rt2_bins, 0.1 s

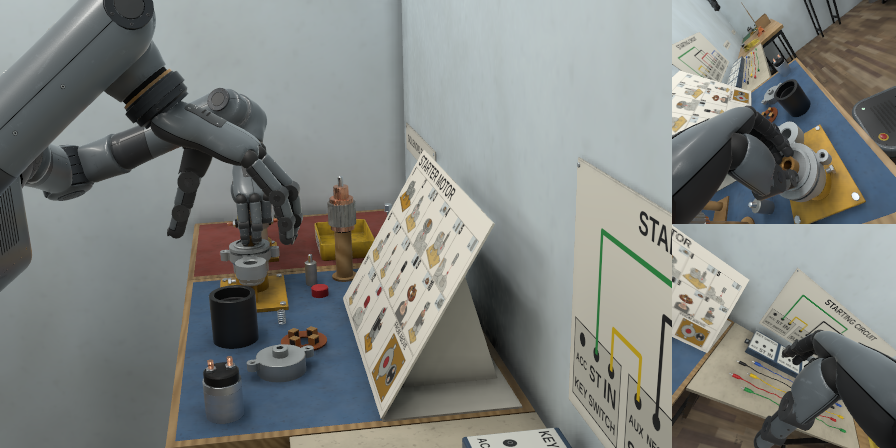R 502 -220 1186, 0 0 -100, 100 0 0, 96, tips 17 -13 122, 29 106 123, 6 107 125, -18 107 121. L 398 424 960, -1 -1 -100, -29 96 -1, 15, tips 17 -28 123, 25 -60 125, 6 -59 124, -13 -42 57. Base. Camera 675 -1080 1461, -7 95 -31, 100 6 -5

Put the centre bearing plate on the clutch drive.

0 128 128 128 128 128 128 0 128 128 128 128 128 128 128 128 128 128 128 128 128 128 128 128 128 128 254 128 128 128 128 128 128 128 128 128 128 128 128 128 128 128
